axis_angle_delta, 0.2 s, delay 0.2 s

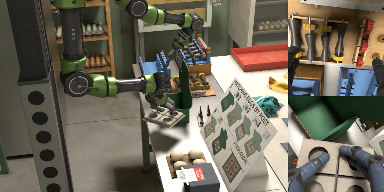R 412 -32 113, 43 36 -83, 83 -53 20, 23, tips 0 -20 145, 12 15 145, -12 26 147. L 565 375 145, 0 0 -100, -100 0 0, 126, tips 0 75 145, 12 -74 147, -12 -74 147. Base. Camera 146 -1567 1051, 10 87 -48, 99 -13 -4

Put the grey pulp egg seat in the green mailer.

right position: 0.8 3.2 1.8; rotation: -0.06 -0.05 -1.00 20.1; gripper: 0.9; thumb: 0.0 0.4 -0.1; index: 0.0 0.2 0.1; middle: 0.0 -0.7 -0.2
left position: 0.0 0.0 0.0; rotation: 0.44 -0.90 0.01 0.1
